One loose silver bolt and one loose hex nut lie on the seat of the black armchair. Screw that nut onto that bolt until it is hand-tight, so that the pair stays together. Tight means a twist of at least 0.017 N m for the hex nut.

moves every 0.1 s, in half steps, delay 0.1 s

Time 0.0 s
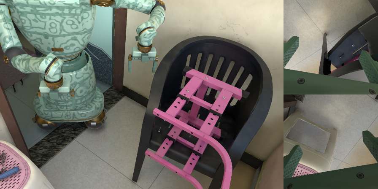C542 R429689426500600500600500510110e376658469 L519677485500600500599500511110e535624556

hold
R493504498496500501500 L497504497499504498500
R485512494490498503460 L492514491496510498460
R467524488478496508460 L483532480493522498460
R451536481465494514460 L474550469489534496460
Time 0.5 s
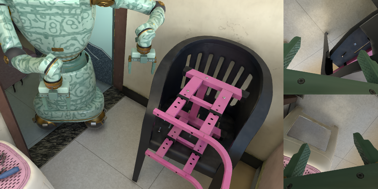C542 R425691425497600492599504511070e374661472 L518680483501600498600499503073e535626555

R435542479454490517460 L471568459485546492487e486550486
R430538478447484521500e453552575 L470580452481558487500e473568486
R429526484444478526500e447548580 L472586448480566483500e463574490
R437508490442476530500e447540583 L478586448479568478500
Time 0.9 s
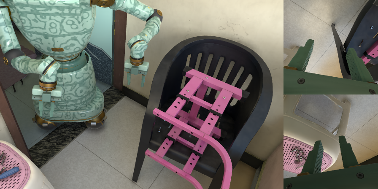C542 R411699420485589456595524517030e365671487 L512697473506599486593489465060e530638551

R446490498443472535500e439530567 L486584452480568473500
R457476505445466538500 L495580457483568467500
R468464511449464545500 L505574462486568462500
R476454518450464552500 L513570466488570458500
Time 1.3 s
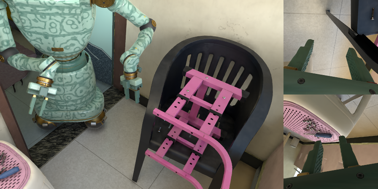C542 R402695421480559422579557523030e351676498 L512715464517594469560466428060e524648548

R486444524451464559500 L520564471489568452500
R496436529451464567500 L526558475491566448500
R505432535452466574500 L533550480495564444500
R514432538453472578500 L538544484498562442500
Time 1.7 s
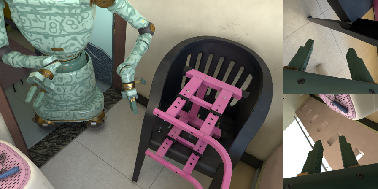C542 R401682427485519403538592513030e340676503 L517727459531583453505450414060e523650545

R522434542453478581500 L541536487500558440500
R527436545451482585500 L543530493501554439500
R534442550450490586500 L544522497503550438500
R539446550450496586500e492500506 L544516500503548435500
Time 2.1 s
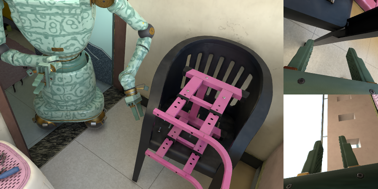C542 R406669437499480402479596481030e337676507 L527734456543567440450462422060e523652542

R545452554448500585500 L542512504504542436500
R545458557444504583500 L538508505505536441500
R547470560442510580500 L531502503503528453500
R550478560439514577500 L521500503503520469500
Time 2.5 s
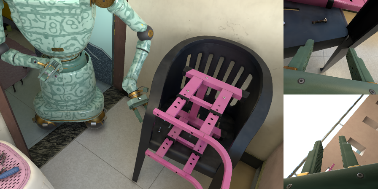C542 R416660449519449416430553452030e336676509 L535736457550550430421493439060e522653541

R551486561437516574500 L513498503503510482500
R550494563435520569500 L506498501501504492500
R548504561433522566500
R548512561429524565500
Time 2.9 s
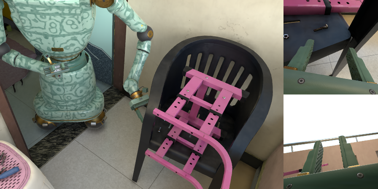C542 R427659462541431440412487454030e337677509 L537736457550547428418500443060e522654541

R547522560425524560500
R546532555424526556500
R544544552420526551500
R541554549416526549500
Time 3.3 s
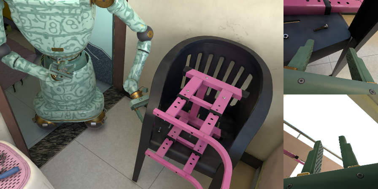C542 R437666475563428471423436493030e338677507 L537736457551547428418500443060e522654541

R536562543415526545500
R531570537412526542500
R527578529411524537500
R524586522410522536500
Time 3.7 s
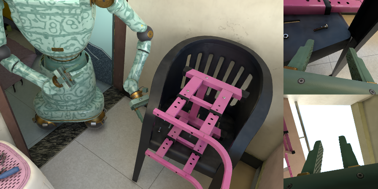C542 R443681483581441500449430551030e340676502 L537736457551547428418500443060e522654541

R517590512410518533500
R511592504411516530500
R505590496418514527500
R501582492425510523500
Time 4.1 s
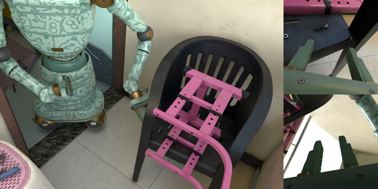C542 R446701484592467519470468590030e342675496 L537736457551547428418500443060e522654541

R501564492442506517500
R501542492461504512500
R499524496480504507500
hold
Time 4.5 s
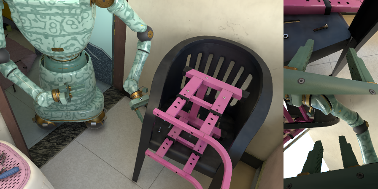C542 R446711482596482524475496597030e343675493 L537736457551547428418500443060e522654541

R500502500498500501500
hold
L501498502500500500484
L504500499
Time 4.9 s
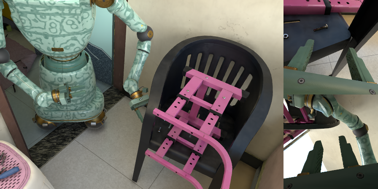C542 R446711482596483524475496597030e343675493 L537736457551547428418500443048e522653541

L512500493501500502500
L526502484505500503500
L540502477507500505500
L548504473509500505500
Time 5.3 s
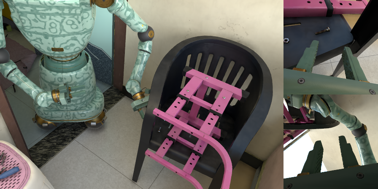C542 R446711482596483524475496597030e343675493 L542736454550550429418500443044e524652538

L551504471509500505500
L542504475508500504500
L530502483505500503500
L516500492
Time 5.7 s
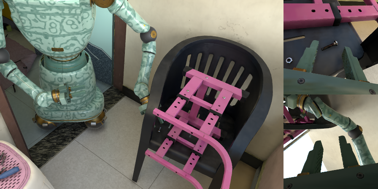C542 R446711482596483524475496597030e343675493 L551737449548555432418500443044e526651532

hold
L500498500
hold
L500498500500500500494
L500502497
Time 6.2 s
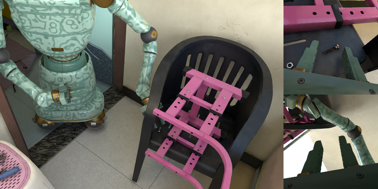C542 R446711482596483524475496597030e343675493 L552737449548556432418500443038e526650532

L502510496
L503516495
L505520493
L505518493
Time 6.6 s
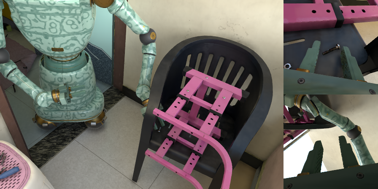C542 R446711482596483524475496597030e343675493 L553740447548556432418500443038e524653530

L502512496
L502506499
hold
hold
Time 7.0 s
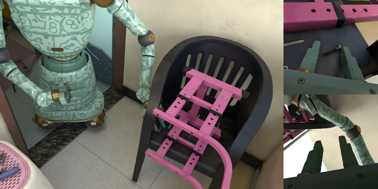C542 R446711482596483524475496597030e343675493 L553741447548555432418500442038e523654529

hold
L500504503
L501500504
L507500502
L513498497
L517498496
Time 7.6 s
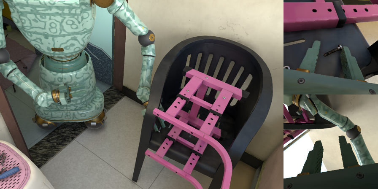C542 R446711482596483524475496597030e343675493 L554741447548555432418500442038e524654529

L519500497
L522500498
L520500499
L520500499
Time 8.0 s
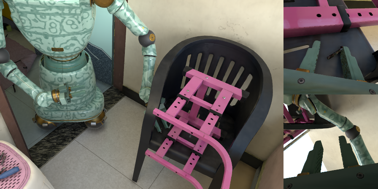C542 R446711482596483524475496597030e343675493 L558741446548556432418500442038e524653528

L520500499
L516500500
L511500501
hold
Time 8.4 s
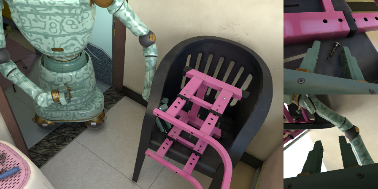C542 R446711482596483524475496597030e343675493 L562740446548555432418500442038e524653527

L501500502
hold
hold
hold
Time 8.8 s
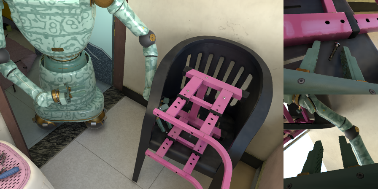C542 R446711482596483524475496597030e343675493 L562740446548555432418500442038e524653527

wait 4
L498502501501500502497
hold
L500502500500500500497
hold
L500500500500500500497
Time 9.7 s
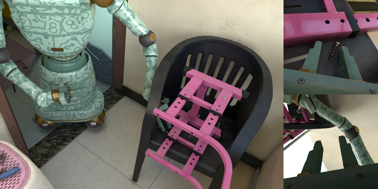C542 R446711482596483524475496597030e343675493 L562740446548555432418500442033e524653527

hold
L500500500501500502497
hold
L500500500500500500497
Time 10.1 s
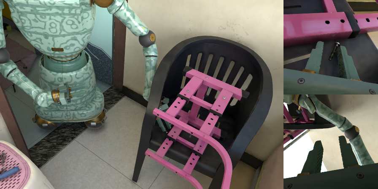C542 R446711482596483524475496597030e343675493 L562740446548556432418500442027e524653527

hold
L498500501500500500497
hold
L500500500500500500497
